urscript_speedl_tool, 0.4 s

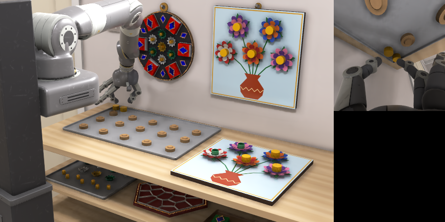R -193 664 2113, -13 91 39, -98 -5 -21, 40, tips 0 -33 176, 30 122 159, 0 30 178, -30 125 157. Base. Camera 1527, 0 32 95, 100 -1 0

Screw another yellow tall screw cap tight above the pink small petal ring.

speedl(in_tool([0.016, -0.005, 0.038, 0.00, 0.00, 0.00]), a=5)
rq_move(188)
set_thumb([0.000, 0.000, 0.000])
set_index([0.000, 0.000, 0.000])
set_middle([0.000, 0.000, 0.000])
set_ring([0.000, 0.000, 0.000])
set_base([0.000, 0.000, 0.000])
